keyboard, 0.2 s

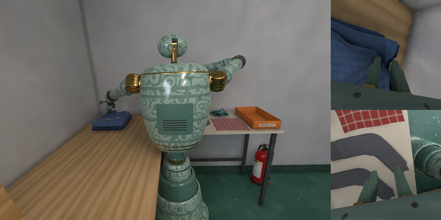R 278 300 1259, 7 99 -12, -3 -11 -99, 30. L -583 479 1508, -32 81 50, 3 -51 86, 20. Base. Camera 1357, -1 31 95, 100 4 0

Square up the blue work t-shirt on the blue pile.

L> w11 i3 x4
